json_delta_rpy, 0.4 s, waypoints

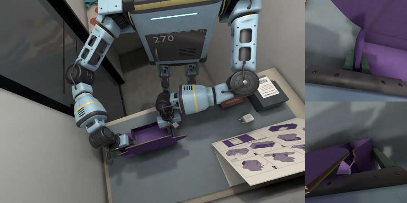R 559 -235 58, 11 27 -96, 30 -93 -23, 91. L 472 -16 33, 51 16 -84, 31 -95 1, 14. Base. Camera 601 33 798, -37 -20 -91, -7 98 -19

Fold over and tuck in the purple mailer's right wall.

{"right": {"position": {"x": -6.7, "y": 18.9, "z": 30.0}, "rotation": {"roll": 13.6, "pitch": -5.1, "yaw": -3.7}}, "left": {"position": {"x": 5.9, "y": 2.7, "z": -13.3}, "rotation": {"roll": 1.1, "pitch": -1.4, "yaw": 0.5}, "grip": 0.12}, "base": {"forward": 0.0, "left": -0.1, "turn_left": 0.0}}
